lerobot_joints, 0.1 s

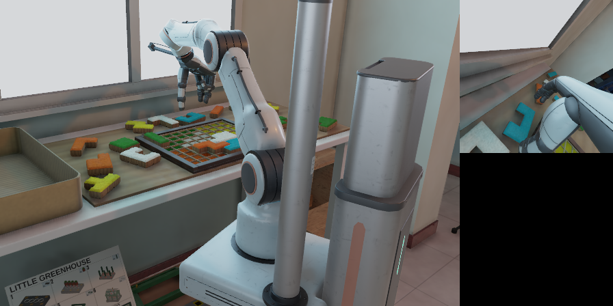R joints 34 45 53 -55 75 45, 651 -520 96, -1 0 -100, 0 -100 0, 114, tips 22 -1 177, 34 134 178, 9 134 178, -14 57 94, -30 55 85. Torso joints 360. Base. Camera -340 865 570, 47 -80 -37, -85 -52 4
{"j1.pos": 34.2, "j2.pos": 44.7, "j3.pos": 53.1, "j4.pos": -54.8, "j5.pos": 75.4, "j6.pos": 44.7, "grip.pos": 83, "thumb_x.pos": 21.5, "thumb_y.pos": -0.9, "thumb_z.pos": 176.6, "index_x.pos": 33.8, "index_y.pos": 133.8, "index_z.pos": 178.3, "middle_x.pos": 9.0, "middle_y.pos": 134.0, "middle_z.pos": 178.4, "ring_x.pos": -14.0, "ring_y.pos": 57.4, "ring_z.pos": 94.1, "little_x.pos": -30.4, "little_y.pos": 55.4, "little_z.pos": 84.7, "t1.pos": 360.3, "forward.pos": 0.0, "left.pos": 0.0, "turn_left.pos": 0.0}

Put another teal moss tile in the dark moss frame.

{"j1.pos": 34.1, "j2.pos": 44.7, "j3.pos": 53.1, "j4.pos": -54.8, "j5.pos": 75.4, "j6.pos": 44.7, "grip.pos": 85, "thumb_x.pos": 21.6, "thumb_y.pos": -2.2, "thumb_z.pos": 176.6, "index_x.pos": 33.8, "index_y.pos": 134.8, "index_z.pos": 178.2, "middle_x.pos": 8.9, "middle_y.pos": 135.3, "middle_z.pos": 178.3, "ring_x.pos": -14.0, "ring_y.pos": 57.4, "ring_z.pos": 94.2, "little_x.pos": -30.0, "little_y.pos": 55.5, "little_z.pos": 85.1, "t1.pos": 360.3, "forward.pos": 0.0, "left.pos": 0.0, "turn_left.pos": 0.0}
